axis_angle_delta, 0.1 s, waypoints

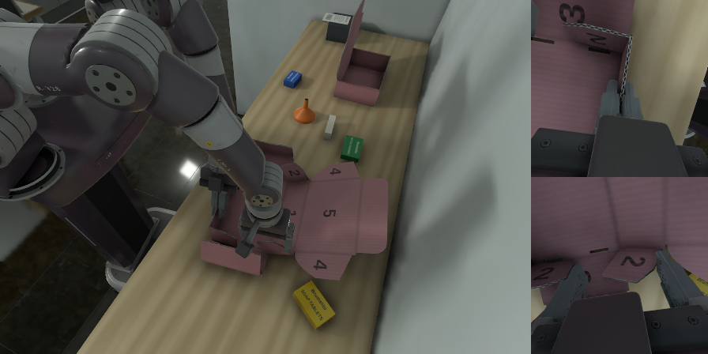R 491 -112 73, 4 0 -100, 100 -1 4, 88. L 346 -53 44, 0 -50 -86, -100 1 -1, 7. Base. Camera 560 -401 714, -15 58 -80, 97 26 0

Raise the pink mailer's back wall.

right position: -2.7 0.2 0.4; rotation: -0.13 0.98 -0.15 1.9; gripper: 7.8
left position: -0.2 0.0 -1.0; rotation: -0.35 0.63 -0.69 0.4; gripper: 0.0
base: 0.0 0.0 0.0
